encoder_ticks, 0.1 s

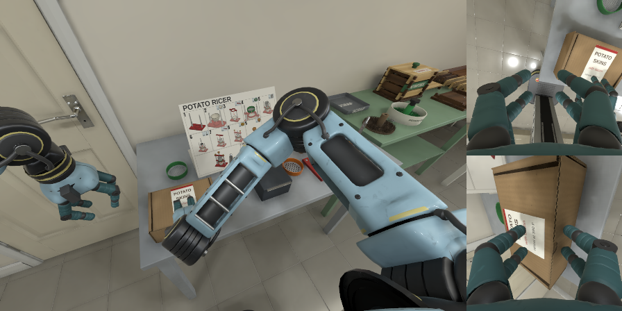R joints 99 9 -122 119 -135 79 125, 430 -6 88, 64 -2 -77, -77 2 -64, 51, tips 19 -33 131, 19 34 131, -19 34 131, -19 -35 131. L joints 91 51 -82 111 -90 93 -17, 462 175 223, 10 -5 -99, 22 -97 7, 36, tips 19 26 131, 19 -26 131, -19 -26 131, -19 26 131. Torso joints 701. Base. Head -22 44. Camera 130 -30 605, 67 -27 -70, -37 -93 0
3173,2154,661,3401,510,2944,3468,51,19,-33,131,19,34,131,-19,34,131,-19,-35,131,3086,2628,1118,3312,1028,3107,1854,36,19,26,131,19,-26,131,-19,-26,131,-19,26,131,701,0,0,2048,1798,2548

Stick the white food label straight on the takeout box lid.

3218,2203,707,3460,583,2954,3430,51,19,-33,131,19,34,131,-19,34,132,-19,-35,131,3086,2628,1118,3313,1027,3107,1854,36,19,27,131,19,-26,131,-19,-25,132,-19,26,131,701,0,0,2048,1799,2549
